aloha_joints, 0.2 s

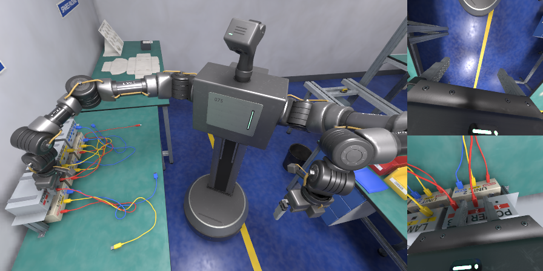R joints 99 54 -117 63 -69 2 157, 580 -612 146, 13 -18 -97, 83 56 1, 36. L joints 133 44 -117 133 -73 25 -156, 401 292 312, 0 0 -100, -49 87 0, 110. Torso joints 786. Camera 735 77 883, -67 -22 -71, -35 93 5
[2.323, 0.774, -2.045, 2.317, -1.276, 0.431, -2.723, 1.00, 1.731, 0.943, -2.044, 1.101, -1.206, 0.030, 2.733, 0.32, 0.786]

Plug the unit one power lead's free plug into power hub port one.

[2.325, 0.774, -2.043, 2.323, -1.275, 0.432, -2.716, 1.00, 1.790, 1.051, -2.023, 1.336, -1.252, -0.047, 2.740, 0.32, 0.786]
